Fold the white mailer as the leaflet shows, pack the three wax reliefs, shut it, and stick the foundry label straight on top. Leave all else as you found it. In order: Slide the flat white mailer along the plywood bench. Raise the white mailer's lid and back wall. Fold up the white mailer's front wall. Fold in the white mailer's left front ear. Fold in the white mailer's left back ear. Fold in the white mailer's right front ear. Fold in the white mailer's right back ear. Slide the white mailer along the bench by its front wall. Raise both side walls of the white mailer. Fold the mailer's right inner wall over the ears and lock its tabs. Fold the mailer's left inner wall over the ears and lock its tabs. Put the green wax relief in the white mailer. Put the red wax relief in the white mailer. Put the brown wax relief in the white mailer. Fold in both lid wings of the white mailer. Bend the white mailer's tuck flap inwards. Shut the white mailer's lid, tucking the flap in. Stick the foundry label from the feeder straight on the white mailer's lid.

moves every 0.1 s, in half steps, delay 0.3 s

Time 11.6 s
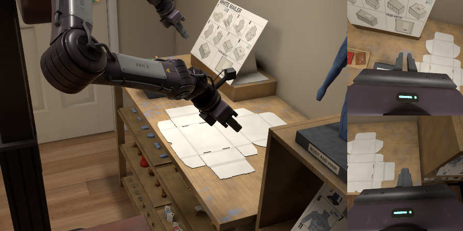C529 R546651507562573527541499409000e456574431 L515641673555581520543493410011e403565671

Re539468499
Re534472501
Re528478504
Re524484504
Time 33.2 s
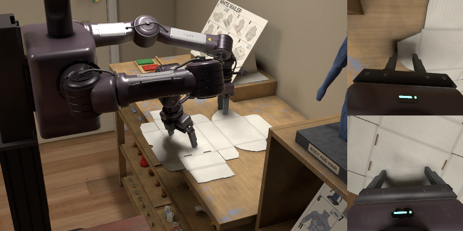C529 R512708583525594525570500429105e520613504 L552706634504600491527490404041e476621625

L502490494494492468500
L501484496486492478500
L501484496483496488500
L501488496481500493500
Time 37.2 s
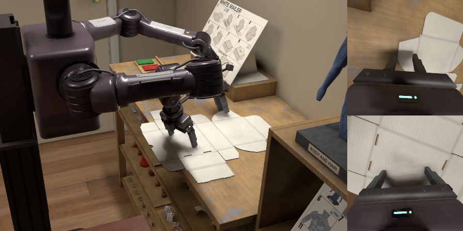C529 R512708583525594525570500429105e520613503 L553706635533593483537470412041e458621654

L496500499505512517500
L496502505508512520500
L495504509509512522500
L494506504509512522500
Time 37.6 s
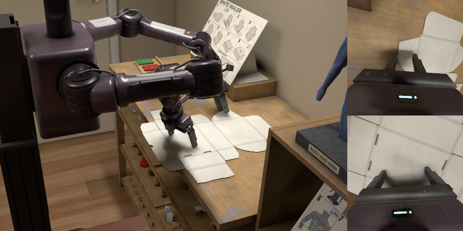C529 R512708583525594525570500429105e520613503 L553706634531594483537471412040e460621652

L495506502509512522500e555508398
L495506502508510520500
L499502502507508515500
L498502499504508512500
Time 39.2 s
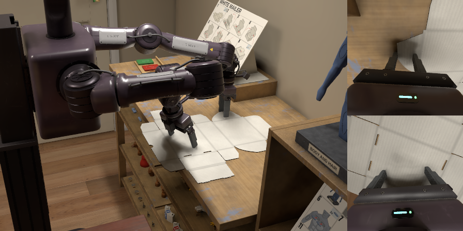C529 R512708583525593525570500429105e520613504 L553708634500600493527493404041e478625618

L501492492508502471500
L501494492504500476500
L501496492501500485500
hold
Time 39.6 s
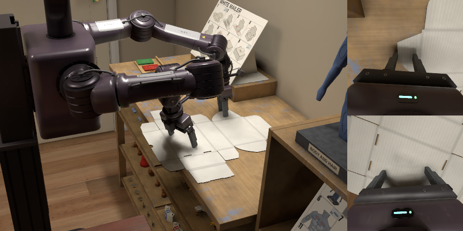C529 R512708583525593525570500429105e520613504 L553708634516599499525495403040e470619639

hold
L504498495494488500500
L506496494492478499500
L506490494494484498500
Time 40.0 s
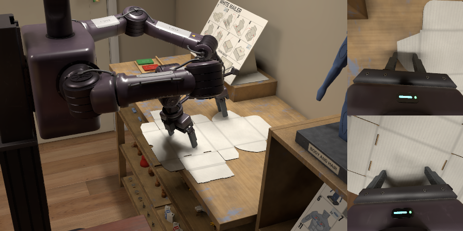C529 R512708583526593525570500429105e520613504 L553707634527596502525495403040e465618647

L505484491496494499500
L502478494
L502474494
L503472491
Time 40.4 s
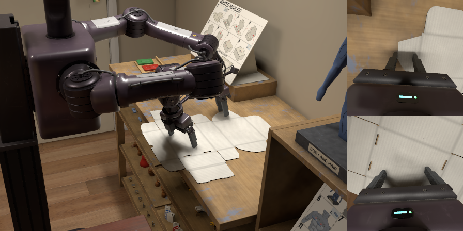C529 R512708583525593525570500429105e520613504 L554707634527596502535492407040e465619646

L505472487
L505474485
L503480486
L501488490
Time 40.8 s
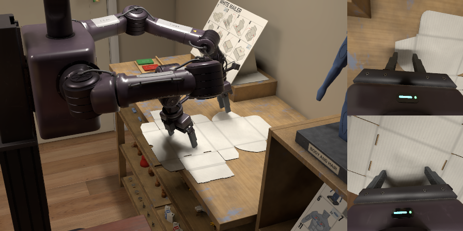C529 R512708583526593525570500429105e520613504 L554701632527596501536491407040e465616646

hold
hold
hold
hold
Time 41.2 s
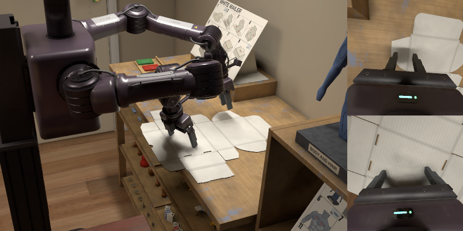C529 R512708583526593525570500429105e520613504 L555697629527596501536491407040e466614644

L499500502
L501502503
hold
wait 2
R490500492 L494500511490504499500
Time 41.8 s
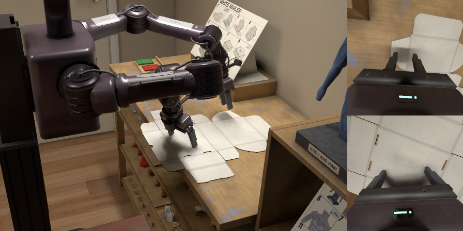C529 R512708583526593525570500429105e520613504 L556697629527596501536491407040e466615644

R480480484497496503460 L489500519482508496500
R468468476499498502460e498480487 L486500523479508495500
R454470467500500500460e498480489 L483498519478508496500
R446484460500502500460e499488491 L485500518478508496500
R445494457500502500460 L490502518479508495500
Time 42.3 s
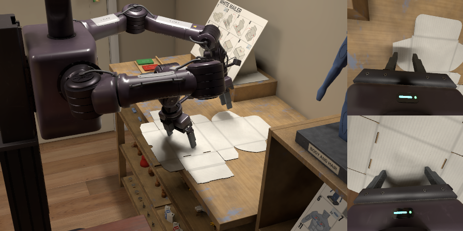C529 R510706582524594524571500429105e520612503 L555698632528596494533485407040e463616648

R455498465500502500460 L492502512482506496500
R462502474500500500460e506536489 L493504508486504497500
R465504479500500500460e510600482 L496504505486502497500
R470512477499502502461e504626476 L497506503485502499500
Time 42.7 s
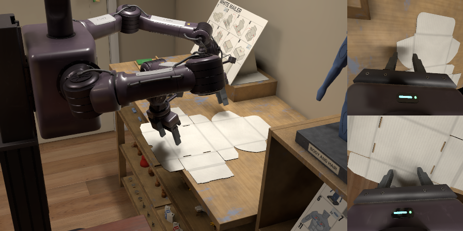C529 R499702574524594524570500429065e520609501 L552697636531592477526469409040e457618655

R476526477e499594478 L497510503482504498500
R481532481e496554488 L495514502478504496500
R488524492e495532496 L495514502478504496500
R492518497e499514497 L497514501477504498500
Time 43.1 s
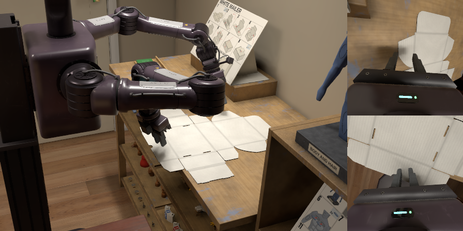C529 R492703569524594524570501428011e521625498 L552699638531589466524458412040e455621657

R496516499e500498500 L497514501475504498500
R499516497e499496502 L497510501482504498500
R499516497e500496500 L496504499492502497500
R499512497e498496499
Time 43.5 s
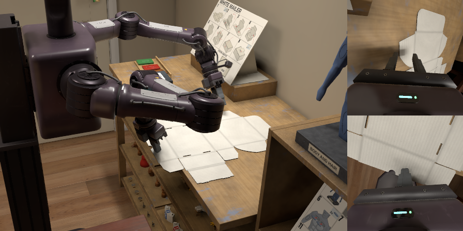C529 R489709566524594524570501428000e520633497 L551702638532581450520443420040e456626656

hold
R499504497500500500500 L497500497500500500500
hold
hold
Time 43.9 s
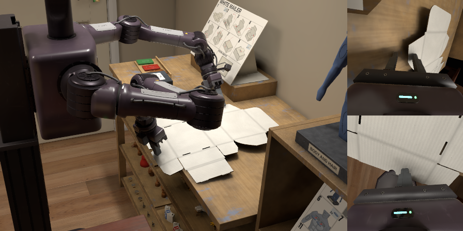C529 R489712566524594524570500428000e521632497 L551703639532576443517436425040e457628655

hold
hold
L498498495
L498498493
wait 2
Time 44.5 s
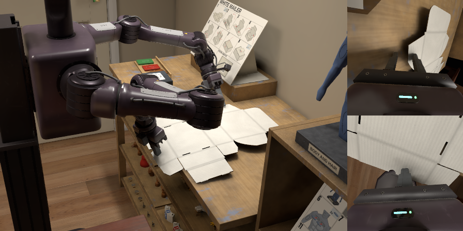C529 R489712566524594524570500428000e521631497 L551704639532576443517436425040e457628655

L502498484
L506498472
R499500497e500494500 L508500467499500502500
R498498499e499490504 L509498469
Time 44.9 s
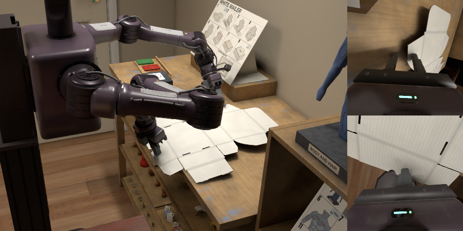C529 R489712566524594524570500428000e521632497 L551703638532576443517436425040e457628655

R496492499e496508499 L505498480
R496486499500500500540e497526490
R501480498500500500540e498518489
R506474502502500501540e500492489
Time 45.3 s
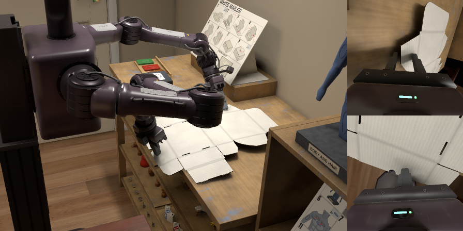C529 R489711566524594524570500428000e521630498 L553703632531576443518436425040e458629654

R515464512500500500540e504466499
R528458523500500500540e502446505 L497498497
R544466537500500500540e504432506
R560480547500500500540e500426513
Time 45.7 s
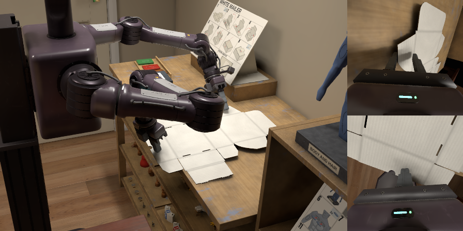C529 R490707567524594524570501428006e521632497 L554704632531576443518436425040e458629654

R566494549500500500540e497446514
R564504548500500500540e498478512
R551522537500500500527
R537536528e501536509
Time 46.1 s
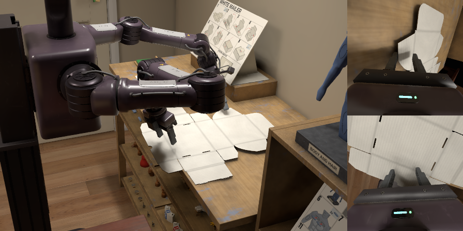C529 R499701574524594523570500428064e521618499 L554704632531576443518436425040e458629654

R519540513
R504532501
R499518497
hold
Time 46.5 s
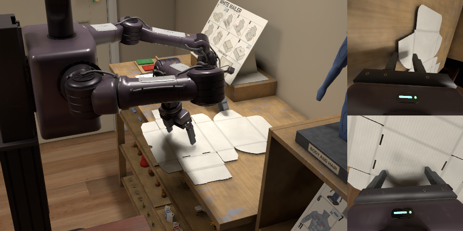C529 R511705583524594523570500428105e521618502 L554703632531576443518436425040e458629654

hold
hold
hold
R497514497500500500500
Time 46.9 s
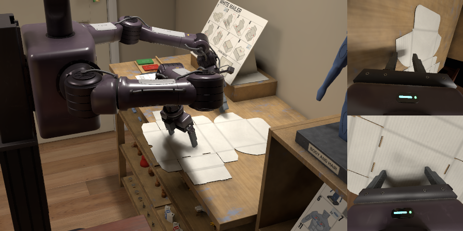C529 R512708584525594524570500428105e521621502 L553703631532576443518436425040e459629653

L499498502
hold
hold
hold
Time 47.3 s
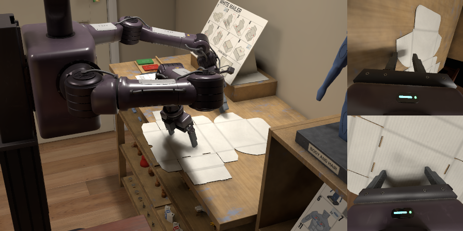C529 R512708584525594524570500428105e521621502 L554703632531576443518436425040e459629653

R490492492 L497494501492504499500
R478472484499498502460 L495492502484506498503
R467466474500496500460 L495490502482508498500
R454474463500494500460 L493488502482508498505
R446484455500492500500 L494486500482508498500
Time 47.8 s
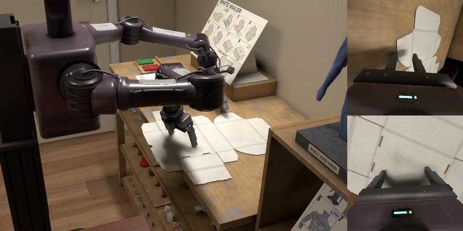C529 R511707583525594524570500428105e521620502 L554703632531574441517434426040e459629652

R440494453500492500460e500492483 L493490502482508498506
R442502454500492500460 L495490502482508498500
R445508457500492500460 L494490504482508498500
R455520465500494500460 L495488502482508498500e509538474
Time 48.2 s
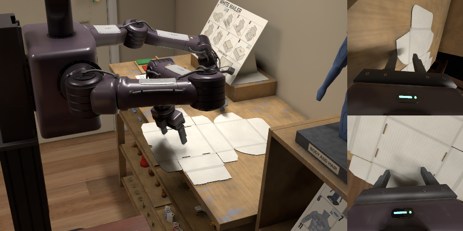C529 R502702576523594525573500431077e521618498 L553701634528565429512424436045e464630647

R466530475500496500467 L491490501482508498500e504542478
R479530486 L489494500490504499503e502532482
R493524495 Le501514490
R499518497
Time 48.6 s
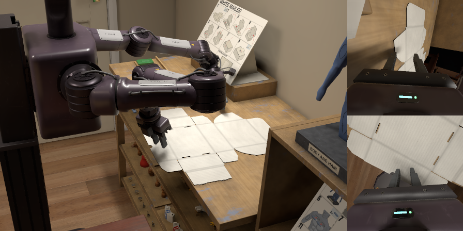C529 R491704567522594527576500436019e521619496 L553699635524553419507416446046e467636641

R501516498 L496498494500500500500
R501516498 L495498496
R501514498
R501508498
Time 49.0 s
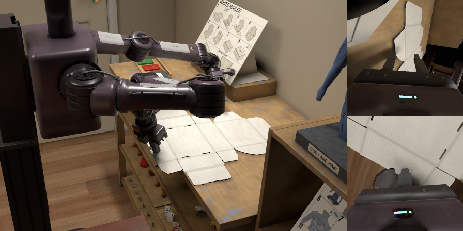C529 R489709566522594527577500436000e521622496 L552699636523550416505413450049e467639639

hold
hold
hold
L497492480e492480523
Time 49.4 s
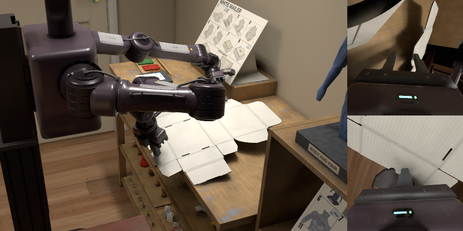C529 R489712566522594527577500436000e521624496 L553699636522550416505413450049e467640639

L501488462e487466536
L500486458501500498500e487472530
L500488458501500496500e491484514
L502490458
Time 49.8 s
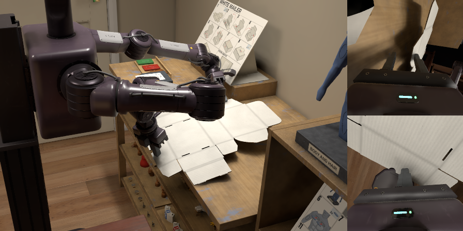C529 R489712566522594527577500436000e521624496 L553698633523549416505413450049e467638641

L502492458501500498471
L500490470499500497500
L499488485499500497460
L496488492500500500460
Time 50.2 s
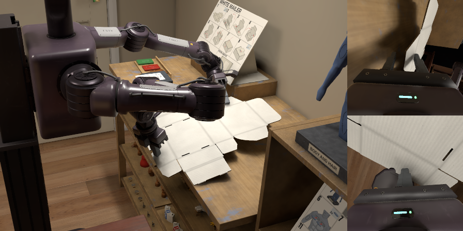C529 R489712566522594527577500436000e521624496 L554696624523549416504414450049e464633647

L496488492500500500460
L498492495500500500464
hold
hold
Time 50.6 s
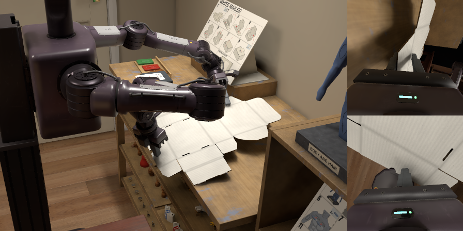C529 R489712566522594527577500436000e521624496 L554694621524549416503413450029e463631648

hold
hold
hold
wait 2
L496498499
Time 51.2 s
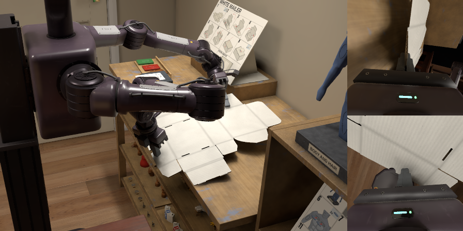C529 R489712566522594527577500436000e521624496 L554694621524548416503413451002e463631648

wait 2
R498492499
R498482499500500500540
R498472499500500500540 L495506502502498501500
R499466502500500500540 L493516508502496501500
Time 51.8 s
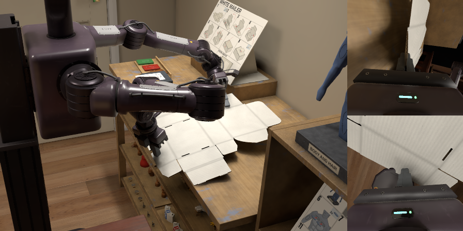C529 R489712566522594527577500436000e521624496 L554694621524549416503413451002e463631649

R515460512500502500540 L494520511500494500500
R533456526500504500540e497448501 L494520511501494498500
R550466539500506500540e496446511 L493518513501494498500
R561480549500506500540e497474516 L495518513501492498500
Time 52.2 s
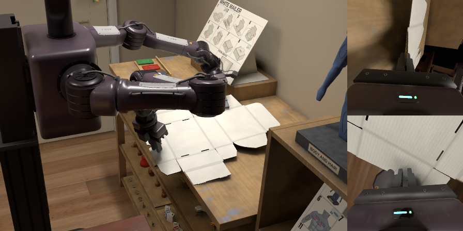C529 R489706566521594526577500436019e521621496 L554696622525549416504413450002e462632649

R564494552500506500540e500496513 L497520514503492499500
R564504548500506500536e500506519 L499520515503492499500
R552524539500506500500e502522520
R535540527e503540516 L496502501500496500500
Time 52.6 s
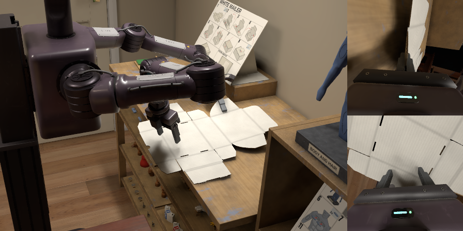C529 R501700575523594525574500433077e521612498 L552701624527549417505413451002e461635650

R517542512501502498500e502538511
R504536501e502526507 L497498497
R499520497
hold
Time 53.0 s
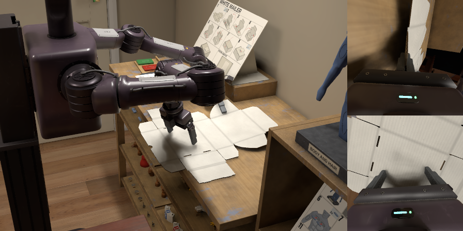C529 R511706584523594524572500430106e521617502 L552703626530549418507413451002e459636651

hold
L492488493501500492500
L486474491503502480500
L479458488506502466500
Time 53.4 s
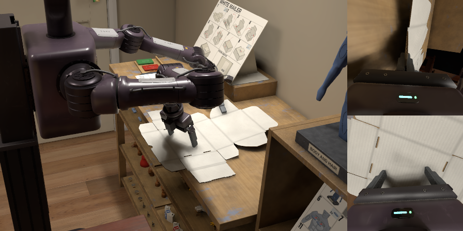C529 R512708584524594525571500430105e521619502 L552703626530549418506413450002e459636651

L473444486506506451500
R499514497500502500500 L462436480506510441500
L455434478504514436500
L446440473504520434500e432506531
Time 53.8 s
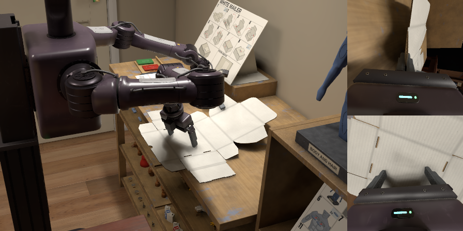C529 R511708584524594524572500430105e521619502 L551697626541545421488417446002e450635660

L440446471505524432500e443502522
L435454469507530431500
L431464467509534433500
L427474468512536436500
